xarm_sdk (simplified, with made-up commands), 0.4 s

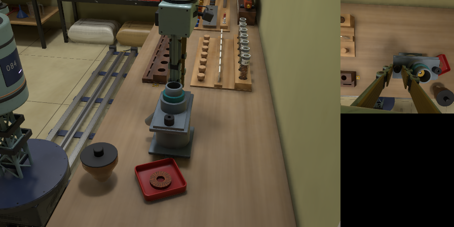R 829 -238 158, 0 0 -100, -8 -100 0, 34. Camera 940 -1075 637, -13 81 -57, 99 16 1
arm.set_servo_cartesian([829.0, -238.4, 157.8, 179.8, 0.1, -4.4])
arm.set_gripper_position(163)

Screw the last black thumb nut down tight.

arm.set_servo_cartesian([829.0, -238.4, 157.9, 179.8, 0.1, 21.7])
